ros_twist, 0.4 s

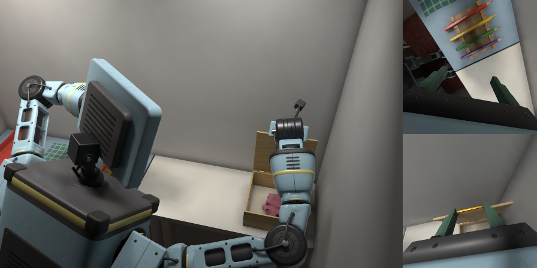R 653 -362 303, 73 23 -64, 30 -95 0, 60. L 372 129 163, 0 0 -100, 93 -37 0, 100. Base. Camera -280 -633 1072, 64 42 -64, 54 -84 -1

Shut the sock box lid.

right_twist: {linear: {x: -0.196, y: -0.060, z: -0.067}, angular: {x: 0.00, y: 0.00, z: 0.00}}
right_gripper: {position: 0.057}
left_twist: {linear: {x: 0.000, y: 0.000, z: 0.000}, angular: {x: 0.00, y: 0.00, z: 0.00}}
left_gripper: {position: 0.100}
cmd_vel: {linear: {x: 0.000, y: 0.000}, angular: {z: 0.000}}
